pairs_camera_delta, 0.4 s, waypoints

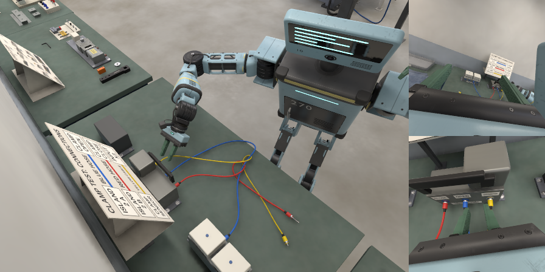R -160 83 1145, -41 88 24, -76 -48 44, 31. L 590 -129 736, -80 52 -30, -60 -69 40, 110. Base. Camera 1025, -4 -65 -76

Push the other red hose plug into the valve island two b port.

R: position x=+130 y=+37 z=-46 rotation rx=-1.0 ry=-15.4 rz=-18.2 | L: position x=+0 y=+0 z=+0 | base forward=+0 left=+0 turn_left=+0.0
